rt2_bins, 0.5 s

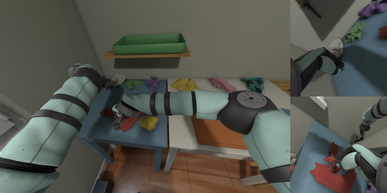R 453 266 847, 5 9 -99, 42 90 10, 0, tips 14 38 103, 19 48 105, 4 45 104. L 664 519 850, 0 0 -100, -100 -6 0, 0, tips 12 -34 104, 18 -43 106, 3 -42 105. Base. Head 17 29. Camera 218 29 1259, 68 26 -68, 29 -96 -8

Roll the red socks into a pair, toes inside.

0 128 128 128 128 128 128 255 128 128 128 128 128 128 128 128 128 101 114 123 128 129 125 208 129 136 128 128 119 128 128 119 129 128 128 128 128 128
